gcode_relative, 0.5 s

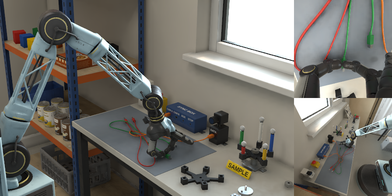R 627 -268 756, 25 -5 -97, 95 -18 25, 0, tips 0 -15 157, 30 122 159, 0 8 157, -30 118 162. Camera -642 -1431 1688, 66 66 -37, 71 -71 0

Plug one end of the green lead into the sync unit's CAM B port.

G91 G1 X16.8 Y-3.1 Z-0.2 A-0.4 B-3.2 C-0.1 S6.9
M100 (middle) 0.0 2.2 0.9
M100 (ring) 0.0 -1.8 1.6
